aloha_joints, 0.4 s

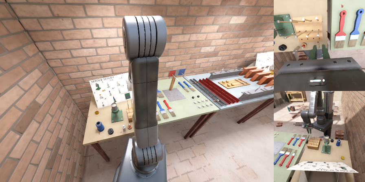R joints -23 25 114 -1 40 -1, 397 69 184, 2 -1 -100, 42 -91 2, 18. Torso joints 487. Base. Camera -86 16 768, 74 14 -66, 19 -98 0
[-0.403, 0.431, 1.995, -0.022, 0.703, -0.018, 0.16, 0.487, 0.000, 0.000, 0.000]

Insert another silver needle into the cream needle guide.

[-0.403, 0.430, 1.995, -0.022, 0.704, -0.018, 0.00, 0.487, 0.000, 0.000, 0.000]
